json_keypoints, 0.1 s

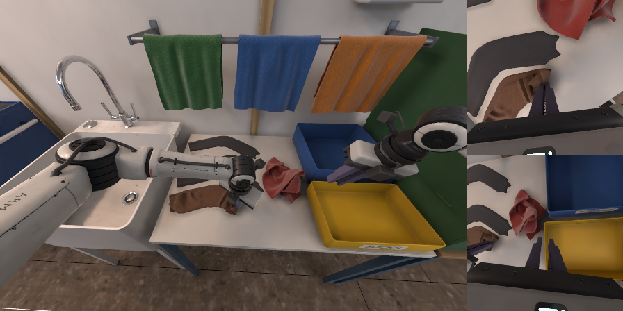R 440 -320 961, 29 11 -95, -22 -96 -18, 18. L 441 -17 810, 18 2 -98, -58 -80 -12, 3. Base. Head 0 45. Camera 151 0 1359, 71 0 -71, 0 -100 0
{"right": {"points": [405.4, -333.0, 1075.2, 444.6, -302.2, 964.4, 436.4, -338.3, 957.8]}, "left": {"points": [418.8, -18.9, 927.7, 433.9, -26.2, 808.3, 447.5, -7.4, 811.2]}, "base": [0.0, 0.0, 0.000], "head": [0.000, 0.787]}

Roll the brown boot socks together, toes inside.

{"right": {"points": [405.5, -332.7, 1075.3, 444.7, -302.0, 964.5, 436.4, -338.1, 957.9]}, "left": {"points": [428.9, -5.4, 936.7, 434.9, -25.3, 817.8, 450.2, -4.1, 817.9]}, "base": [-0.1, 0.0, 0.000], "head": [0.002, 0.787]}
